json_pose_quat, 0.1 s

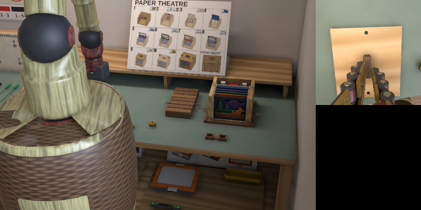R 471 -24 870, -1 0 -100, -41 -91 0, 12. Base. Camera -913 -274 1708, 85 2 -52, -1 -100 -5
{"arm": {"position": [0.471, -0.024, 0.870], "rotation": [0.000, 0.978, -0.209, -0.002], "gripper": 0.012}, "base": [0.000, 0.000, 0.000]}

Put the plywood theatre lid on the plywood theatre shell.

{"arm": {"position": [0.473, -0.022, 0.845], "rotation": [0.005, 0.978, -0.211, -0.001], "gripper": 0.032}}
